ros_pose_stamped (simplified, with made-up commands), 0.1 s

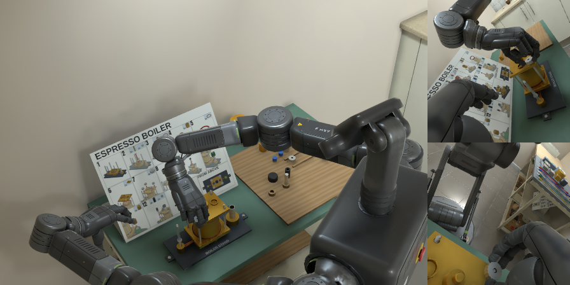R 478 -1 157, -4 1 -100, -92 39 4, 19, tips 15 29 125, 24 63 126, 6 64 126, -10 40 66, -21 39 59. L 596 195 208, -4 -28 -96, 10 95 -28, 96, tips 15 12 123, 21 -106 124, 4 -106 125, -13 -107 122, -28 -104 102. Base. Camera -147 727 1281, 45 -60 -66, -83 -56 -6
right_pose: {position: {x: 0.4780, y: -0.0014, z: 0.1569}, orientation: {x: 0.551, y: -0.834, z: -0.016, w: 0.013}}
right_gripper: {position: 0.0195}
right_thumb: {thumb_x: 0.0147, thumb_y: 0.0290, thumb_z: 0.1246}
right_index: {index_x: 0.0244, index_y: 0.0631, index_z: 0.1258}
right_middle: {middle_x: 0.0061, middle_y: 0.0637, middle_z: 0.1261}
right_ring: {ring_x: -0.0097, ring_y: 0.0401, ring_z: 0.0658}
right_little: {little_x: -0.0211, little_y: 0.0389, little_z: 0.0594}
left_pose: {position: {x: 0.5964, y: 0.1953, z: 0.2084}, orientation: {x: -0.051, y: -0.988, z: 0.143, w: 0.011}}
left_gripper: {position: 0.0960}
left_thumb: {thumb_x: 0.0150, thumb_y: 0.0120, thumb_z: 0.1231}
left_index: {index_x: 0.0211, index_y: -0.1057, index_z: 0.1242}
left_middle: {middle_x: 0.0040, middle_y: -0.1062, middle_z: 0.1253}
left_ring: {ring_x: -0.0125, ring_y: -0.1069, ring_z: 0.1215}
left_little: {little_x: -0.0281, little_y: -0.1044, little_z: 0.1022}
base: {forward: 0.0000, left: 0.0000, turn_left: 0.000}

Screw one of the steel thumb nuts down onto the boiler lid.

right_pose: {position: {x: 0.4778, y: -0.0018, z: 0.1557}, orientation: {x: 0.477, y: -0.879, z: -0.013, w: 0.010}}
right_gripper: {position: 0.0027}
right_thumb: {thumb_x: 0.0162, thumb_y: 0.0416, thumb_z: 0.1217}
right_index: {index_x: 0.0233, index_y: 0.0593, index_z: 0.1242}
right_middle: {middle_x: 0.0061, middle_y: 0.0571, middle_z: 0.1236}
right_ring: {ring_x: -0.0097, ring_y: 0.0401, ring_z: 0.0638}
right_little: {little_x: -0.0211, little_y: 0.0388, little_z: 0.0574}
left_pose: {position: {x: 0.5966, y: 0.1952, z: 0.2082}, orientation: {x: -0.051, y: -0.988, z: 0.143, w: 0.012}}
base: {forward: -0.0001, left: -0.0001, turn_left: 0.000}
